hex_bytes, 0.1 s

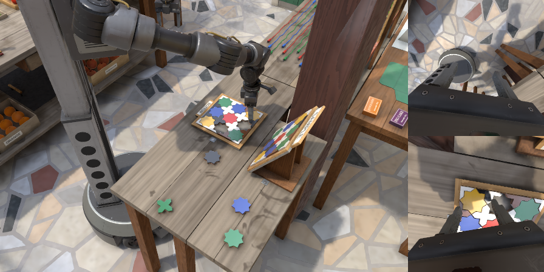R 201 1026 1051, 10 100 -2, -22 0 -98, 67. L -168 896 1511, 0 100 -1, 99 0 -11, 80. Base. Camera 1879, 0 75 66, 100 0 0

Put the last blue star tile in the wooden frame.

78F8FC7CB7FB7EC80E572800800800800800800468800800800
